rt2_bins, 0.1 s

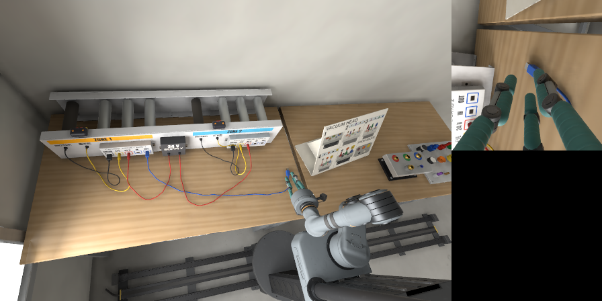R 408 126 50, 83 -14 -54, -42 -80 -42, 29. Base. Camera 119 667 1004, 43 -21 -88, -15 -98 16

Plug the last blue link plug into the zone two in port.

0 133 126 123 128 128 128 198 128 128 128
